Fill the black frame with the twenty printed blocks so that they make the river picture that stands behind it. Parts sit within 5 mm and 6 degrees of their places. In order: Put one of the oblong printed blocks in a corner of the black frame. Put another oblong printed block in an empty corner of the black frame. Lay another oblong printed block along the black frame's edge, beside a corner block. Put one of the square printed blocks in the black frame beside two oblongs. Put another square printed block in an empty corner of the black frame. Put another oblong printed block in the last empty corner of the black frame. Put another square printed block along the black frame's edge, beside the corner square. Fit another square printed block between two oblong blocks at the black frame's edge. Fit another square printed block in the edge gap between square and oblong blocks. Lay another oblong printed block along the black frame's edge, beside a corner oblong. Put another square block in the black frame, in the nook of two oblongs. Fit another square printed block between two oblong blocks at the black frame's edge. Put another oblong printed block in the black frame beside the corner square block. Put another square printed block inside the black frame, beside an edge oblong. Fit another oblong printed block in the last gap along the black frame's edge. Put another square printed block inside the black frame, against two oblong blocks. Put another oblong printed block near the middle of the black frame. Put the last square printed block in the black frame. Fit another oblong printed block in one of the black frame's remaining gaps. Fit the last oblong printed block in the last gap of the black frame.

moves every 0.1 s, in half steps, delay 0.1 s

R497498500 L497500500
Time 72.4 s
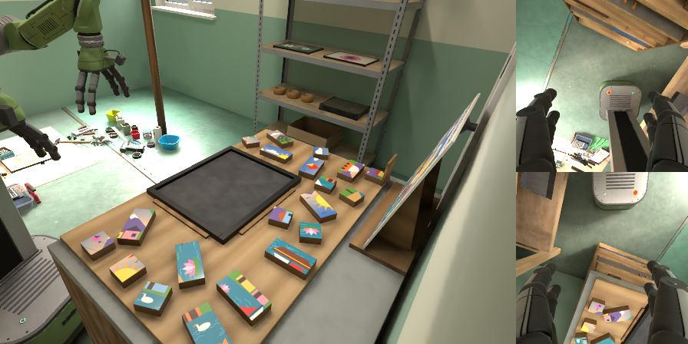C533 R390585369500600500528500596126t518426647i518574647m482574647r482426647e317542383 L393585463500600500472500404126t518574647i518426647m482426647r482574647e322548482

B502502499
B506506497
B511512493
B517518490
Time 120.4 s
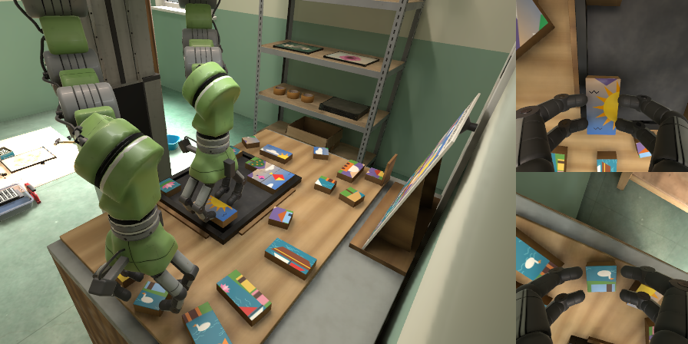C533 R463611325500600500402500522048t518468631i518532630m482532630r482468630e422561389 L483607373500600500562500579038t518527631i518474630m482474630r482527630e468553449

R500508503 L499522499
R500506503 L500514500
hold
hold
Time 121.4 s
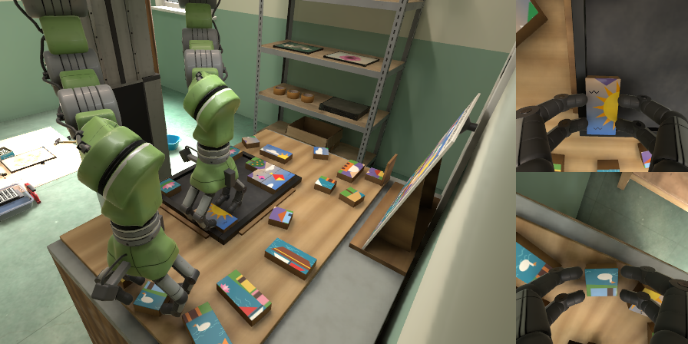C533 R463613325500600500402500522048t518468631i518532630m482532630r482468630e422562389 L483611372500600500562500579038t518527630i518474630m482474630r482527630e468555448

hold
hold
R499498501t500502500i500497500m500497500r500503500 Lt500496498i500506498m500506498r500494499
Rt500504500i500495500m500495500r500505500 Lt500499499i500502499m500502499r500498499
Rr500505500 Lt500501500i500499500m500499500r500501500
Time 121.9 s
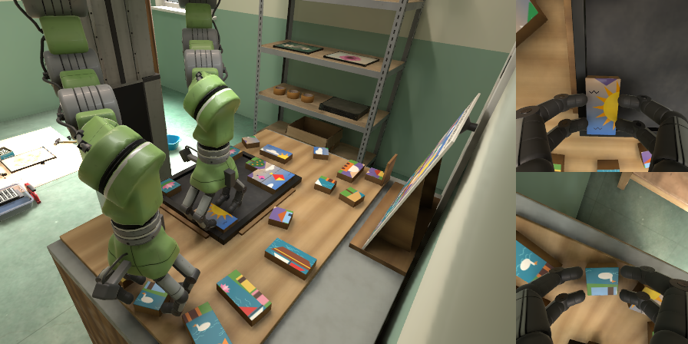C533 R463613325500600500402500522045t518469631i518531630m482531630r482469630e422561389 L483611372500600500562500579038t518527630i518474630m482474630r482527630e468555448

Rt500506500i500495500m500495500r500505500 Lt500502500
Rt500505500i500495500m500495500r500505500 Lt500503500i500497500m500497500r500502500
Rt500500499i500499500m500498500r500501500 Lt500503500i500497500m500497500r500503500
Rt500502498i500496498m500496498r500504498 Lt500503500i500496500m500496500r500504500
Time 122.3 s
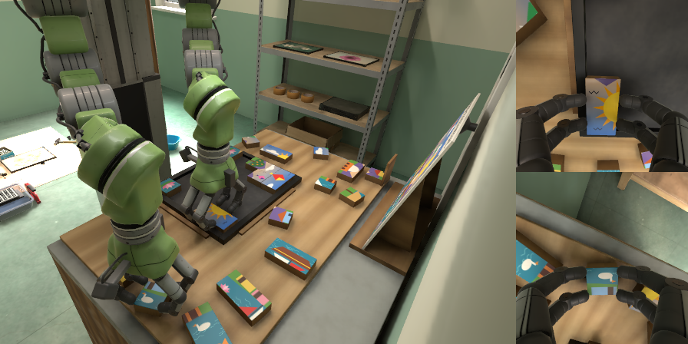C533 R463613325500600500402500522038t518473631i518527631m482527631r482474631e422561389 L483612373500600500562500579043t518530630i518471630m482471630r482528630e468555448

Ri500495498m500495498
R500496503 L500496503
R500478503t500503499i500494498r500505498 L500486503
R500458506499502499500m500494498r500506498 L504476504r500501501
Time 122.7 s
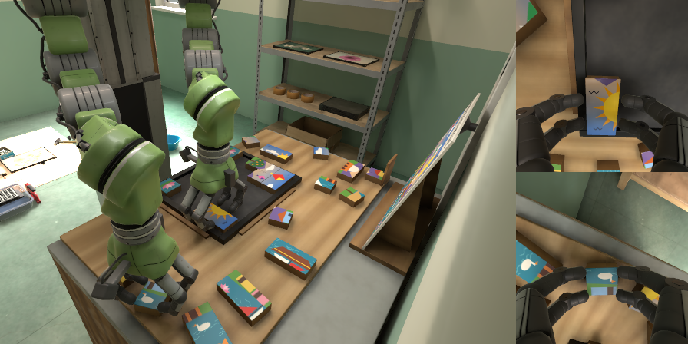C533 R463613325500600500402500522038t518473630i518527630m482527630r482474630e422561389 L483611372500600500562500579047t518532630i518469630m482469630r482531630e468555448

R500454523499516499500t500504498i500493497m500493497r500507497 L521476510500490500500
R498464544500534500500t500505498i500492497m500492497r500508497 L546484519500476500500
R499478574501560501500 L586492531500458500500
R498490596501582501500 L615496539500444500500i500499501
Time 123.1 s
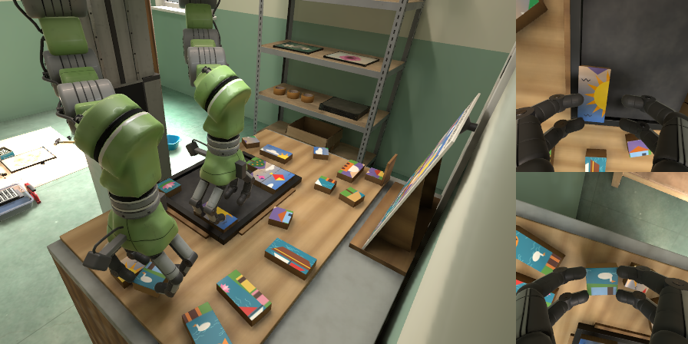C533 R463604332500600500410500544038t518473630i518527630m482527630r482474630e420561395 L492607375500600500549500587048t518532630i518469630m482469630r482532631e472553450

R498498610500594500500e475530572 L632498542500436500500
R498500613501598499500 L633498544500434500500
R496500612503598500500 L632498545499436499500
R495500610503596500500 L632500545500436497500e566488508
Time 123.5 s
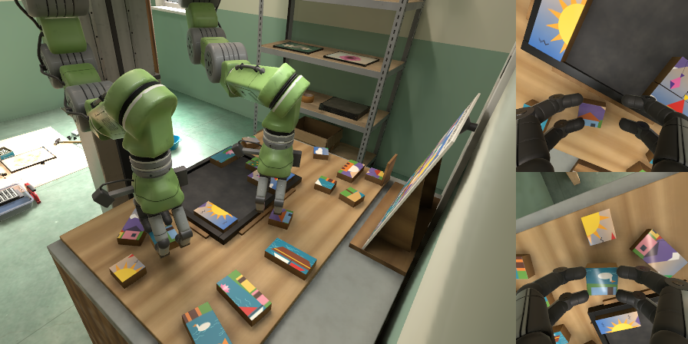C533 R462604354501600499457501590038t518473630i518527630m482527630r482474630e414567410 L520607384499600500505500600049t518532630i518468631m482469630r482532631e485550453

R495500610503596500500 L633498544500436497500e569482503
R496502612503598500500e456488564 L633498544500436497500e542490501
R496500612503598500500e455484560 L632498542499436499500e576464502
R496504609503594500500e455492551 L626504542500438500500
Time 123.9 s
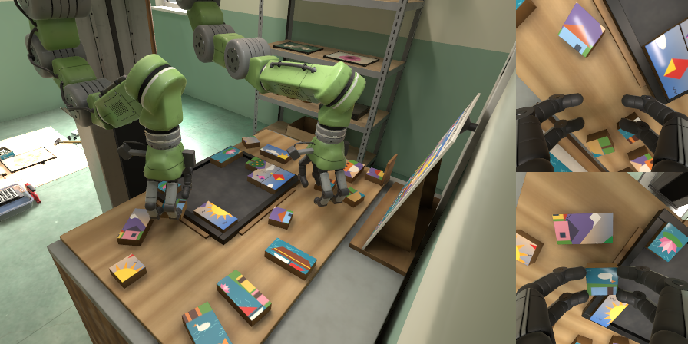C533 R461604376501600499524501597038t518473630i518527630m482527630r482474630e405568423 L547608393500600500460500592049t518532630i518468631m482469630r482532631e500545453

R497508589503576500500 L605506535499448499500
R497508564503554500500e475500524 L574508526499462499500
R498506535503530500500 L539506512500480497500
L511502503500494497500
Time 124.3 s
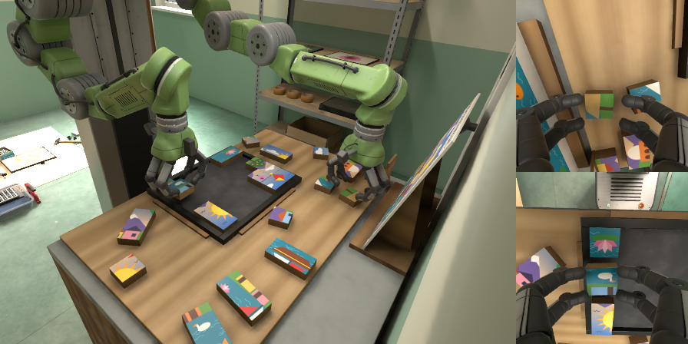C533 R461606390501600499561500579038t518473630i518527630m482527630r482474630e399569429 L564610398499600500435499576049t518532630i518468631m482469630r482532631e511537453

hold
hold
R499498501
hold
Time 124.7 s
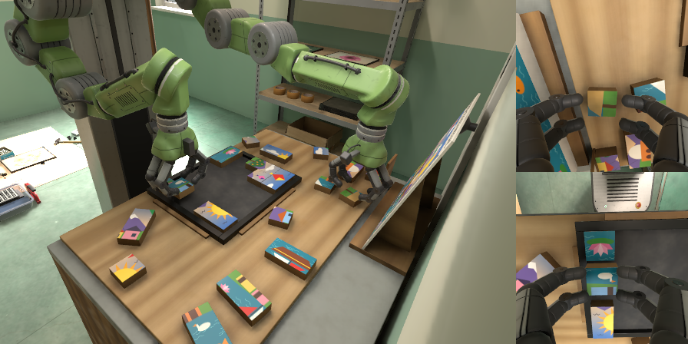C533 R461606390501600500562500579038t518473630i518527630m482527630r482474630e399569429 L564610398500600500435500576049t518532630i518468631m482469630r482532631e511538453

hold
L496498501
hold
hold
hold
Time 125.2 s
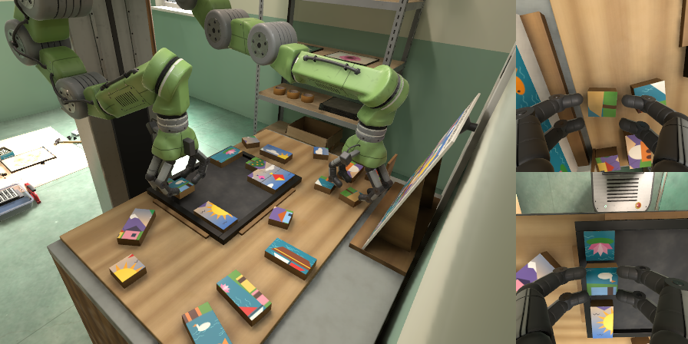C533 R461606390500600500562500579038t518473630i518527630m482527630r482474630e399569429 L564610398500600500436500576049t518532630i518468631m482469630r482532631e510538453

R499500501 L497502503
R499504501 L497508503
R499510501 L497510503
R499518501 L497510503
R499522501 L497510503
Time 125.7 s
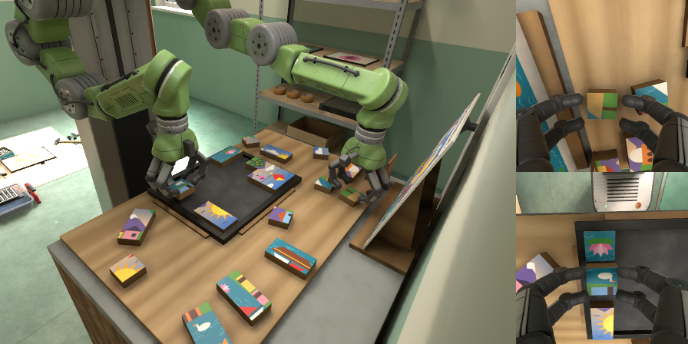C533 R461607390500600500562500579038t518473630i518527630m482527630r482474630e399570429 L564611398500600500436500576049t518532630i518468631m482469630r482532631e510538453

R496522501e494506503 L499510501
R496514501e494500503 L499506501
R496504501e499498501
Re501502499
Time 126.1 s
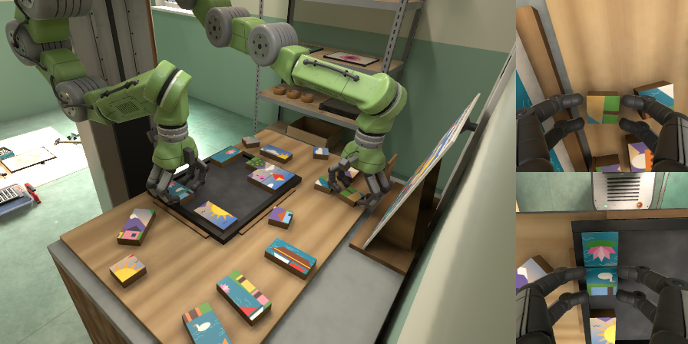C533 R461611390501600500562500579038t518473630i518527630m482527630r482474630e398571430 L564613397500600500436500576049t518532630i518468631m482469630r482532631e511538452

hold
hold
Rt500503499i500494497m500494497r500506498 Lt500497501i500503500m500502501r500497500
Rt500501499i500498499m500498499r500502499 Lt500495501i500505500m500505501r500495500
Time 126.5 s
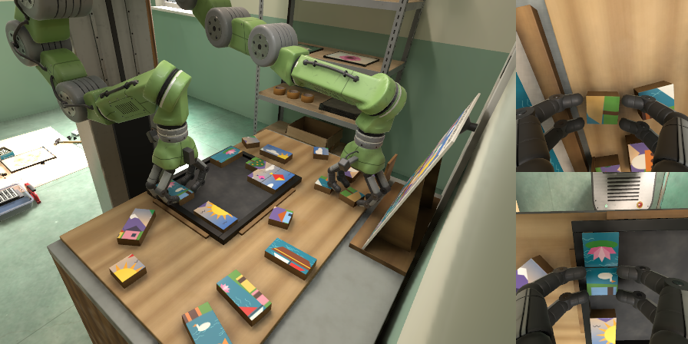C533 R461611390500600500562500579038t518473630i518527630m482527630r482474630e398571430 L564613398500600500436500576047t518532631i518468631m482469630r482532631e511538452

Rt500499500i500501500m500501500r500499500 Lt500496500m500505500r500495500
Rt500498500 Lt500494500i500505500m500505500r500495500
Rt500497500i500503500m500503500r500497500 Lt500499499i500502499m500502499r500498499
Rt500497500i500503500m500504500r500496500 Lt500497499i500505498m500505498r500495498
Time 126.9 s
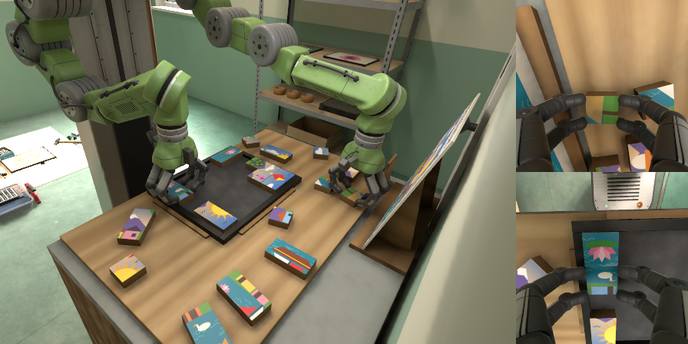C533 R460611390500600500562500579039t518472630i518527630m482527630r482473630e398571430 L564613398500600500436500576040t518527631i518472631m482472631r482528631e511538452

Rt500497500i500504500m500504500r500496500 Lt500495497i500509496m500509496r500492496
Lt500495498i500508497m500508497r500493497
Lt500497499i500505499m500504499r500496499
Rt500499500 Li500504499m500505499r500495499
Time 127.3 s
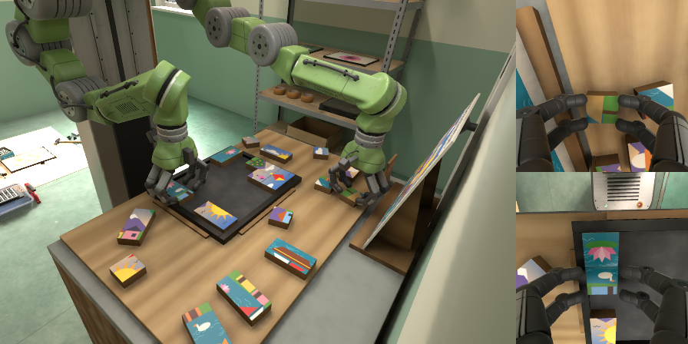C533 R460611390501600500562500579047t518468630i518531630m482531630r482469630e398571430 L564613397500600500436500576038t518527631i518473630m482474630r482527630e511538452

Rt500500501 L497498506t500496498i500505498
R499488501t500500501 L497480506i500506498m500507498r500494498
R501478501500502500500 L496460504500502500500t500495498i500507498r500493498
R511480500500508500500 L483452508499518499500e487512510
R524486496500516500500 L466462519500538500500e474538519
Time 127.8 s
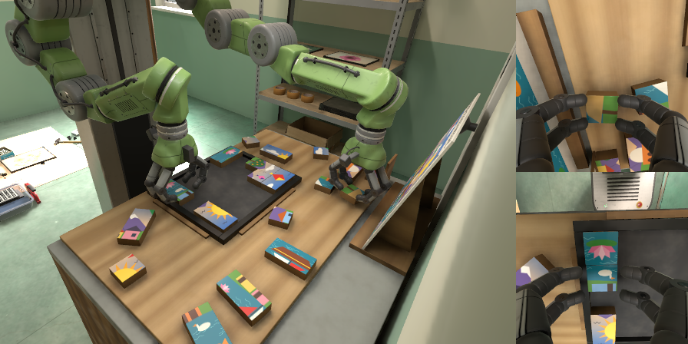C533 R461609390500600500562500578047t518468631i518532630m482531630r482469630e398570430 L564609398500600500436500577038t518527630i518473630m482474630r482527630e510538453

R543492490500528500500 L443480533500566500500
R561496486500538500500 L426492541500590500500
R571498484500544500500 L414502546501602501500
R571498484499544499500 L414500546501606501500
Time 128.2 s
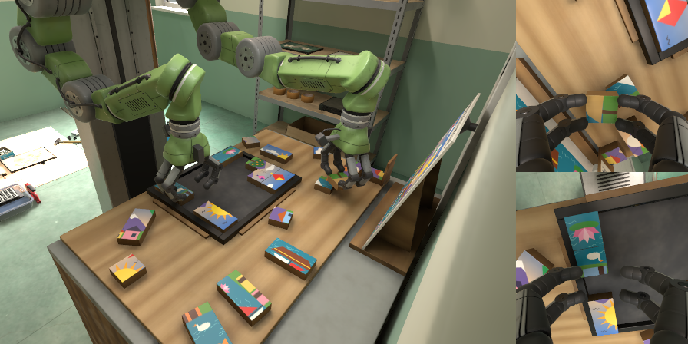C533 R471607388500600500578500563047t518468631i518532630m482531630r482469630e409569423 L552604404501600499482501598038t518527630i518473630m482473630r482526630e498553463

R570498483499544499500 L413500548501606501500
R568498484499544499500 L413500548501606501500
R568498484499546499500 L413500548503606500500
R571498484499546499500 L414500546503606500500e444520548
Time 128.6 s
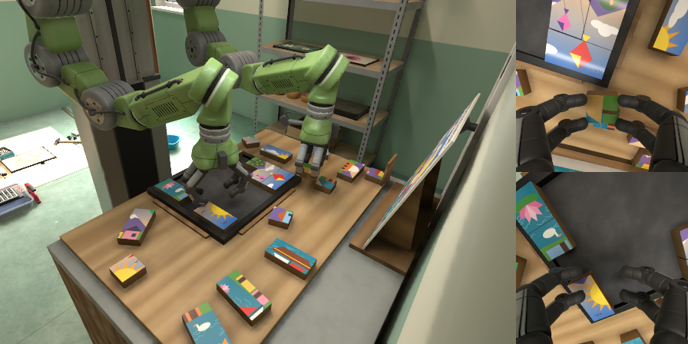C533 R484608385499600500592501539047t518468631i518532630m482531630r482469630e420570419 L537604412501600499545501589038t518527630i518473630m482473630r482526630e488561471

R571498484500546497500 L414500546503606503500e442504553
R570498483500544497500 L411500546503606503500e442494555
R570498483499544499500 L413502548501606501500e444500557
R570496483499544499500 L413500548501606501500
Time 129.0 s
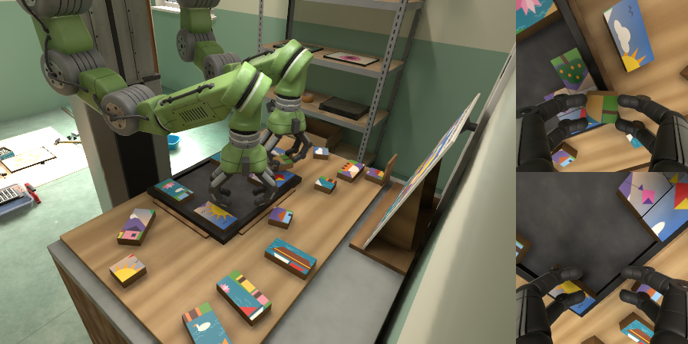C533 R499608381499600501600501507047t518468631i518532630m482532630r482469630e433570413 L519604422501600499594500535038t518527630i518473630m482473630r482526630e475564482

R570500483499546499500 L414502546503606500500
R568502484499544496500 L417504544501602501500
R555508488499536496500 L430508537501584501500
R538510491500526497500 L449508527501562501500
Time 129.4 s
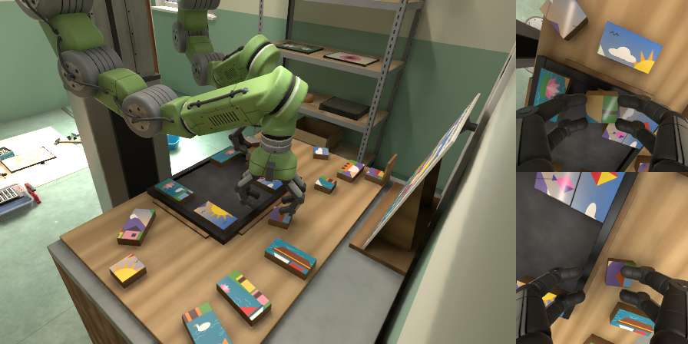C533 R515608377499600500596501473047t518468631i518532630m482532630r482469630e449567407 L500605432501600499590499456038t518527630i518473630m482473630r482526630e463568497

R520506495499514499500 L470506515501534501500
hold
L496500501501502501500
L499500501
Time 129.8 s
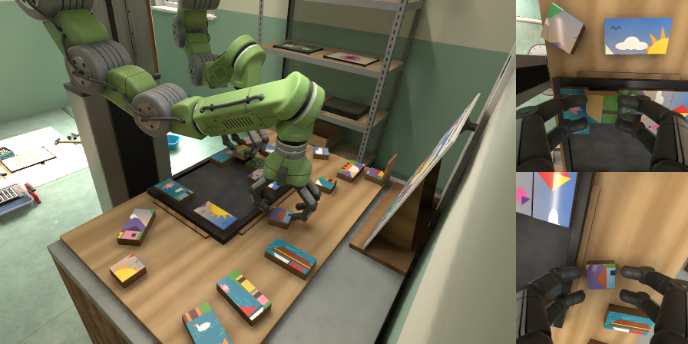C533 R519609376499600500593501464047t518468631i518532630m482532630r482469630e451566407 L495606434500600499579499438038t518527630i518473630m482473630r482526630e461569499

hold
hold
R497500500
R494500500 L500500500
hold
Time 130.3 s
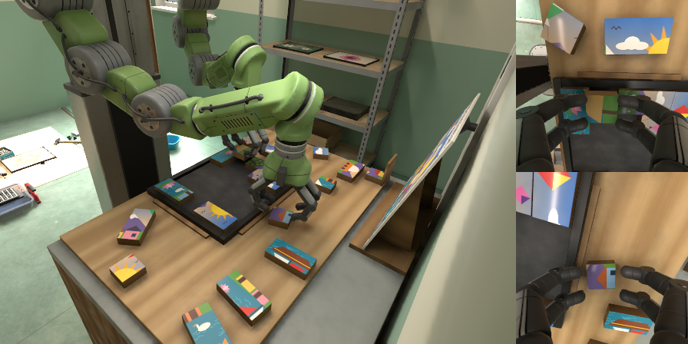C533 R519609376500600500593500464047t518468631i518532630m482532630r482469630e451566407 L495606435500600500579500438038t518527630i518473630m482473630r482526630e461569499

hold
hold
R499502501 L497500500
R499508501500498500500 L499502499
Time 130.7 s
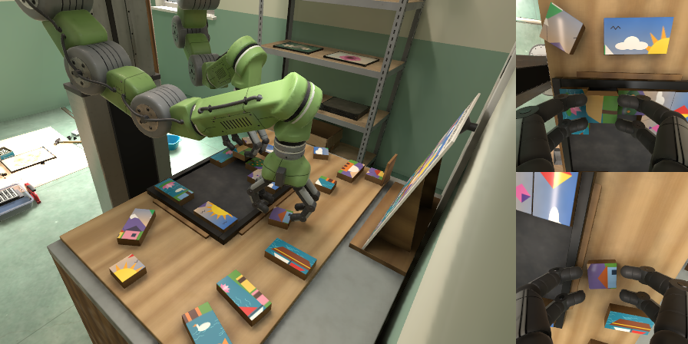C533 R518610376500600500593500464047t518468631i518532630m482532630r482469630e450567407 L496606434500600500579500438038t518527630i518473630m482473630r482526630e461569499

R497510500 L499510499
R497510500 L500516500e499504501
R499512501 L500520503500502500500e497502506
R499510501 L500518506e497500506
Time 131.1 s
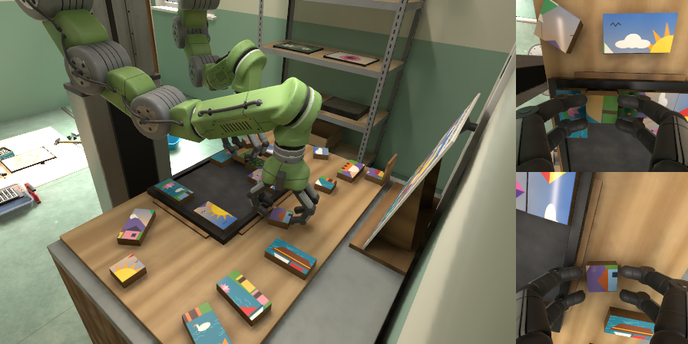C533 R518612376500600500594500465047t518468631i518532630m482532630r482469630e450568407 L496609434500600500578500438038t518527630i518473630m482473630r482526630e461570499

R499506501 Le500502503
hold
hold
hold
Rt500504500i500495500m500495500r500505500 L499500501t500498499i500504499m500504499r500496499
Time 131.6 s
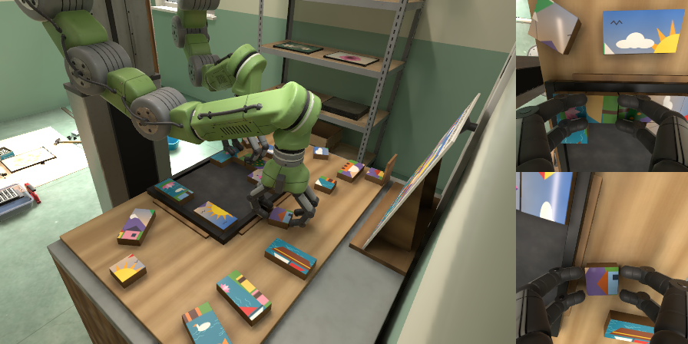C533 R518613376500600500594500465047t518468631i518532630m482532630r482469630e450568407 L496611434500600500578500437038t518527630i518473630m482473630r482526630e461570500

Lt500501500i500501500m500501500r500499500
Rt500504500m500495500 Li500499500m500499500r500501500
Rt500505499i500495500m500499500r500501500 Lt500502500i500498500m500498500r500502500
Rt500501499i500498499m500498499r500502499 Lt500503500i500497500m500497500r500503500
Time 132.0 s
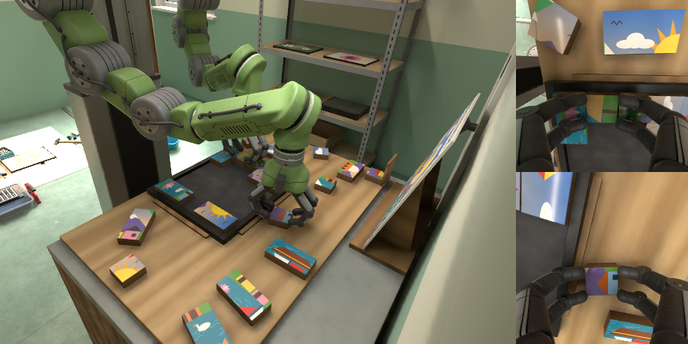C533 R518613376500600500594500465040t518472631i518528630m482528631r482472630e450568407 L496611434500600500578500437039t518528630i518473630m482473630r482527630e461570500

Rt500503498i500495498m500494498r500506498 Lt500504500i500496500m500495500r500505500
hold
hold
Ri500495499
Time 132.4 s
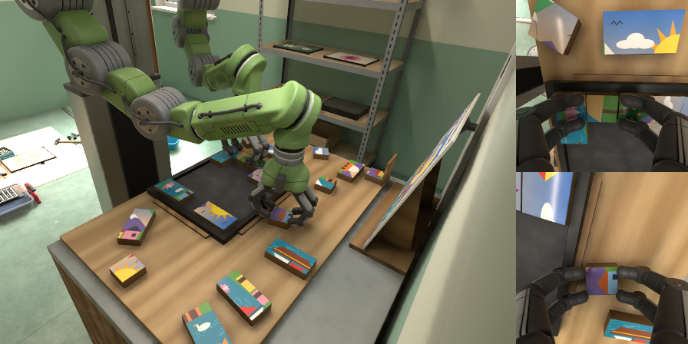C533 R518613376500600500594500465038t518473630i518527630m482527630r482473630e450568407 L496611434500600500578500437047t518532630i518469630m482468630r482532630e461570500

Rt500503499i500494498m500494498r500506498 Li500499500
R497490500t500504499i500493498m500493498r500507498 L499496501
R497470500t500505499r500508498 L499488501
R493454501500492500500 L500482503500494500500
R482456504500476500500 L506482506500486500500
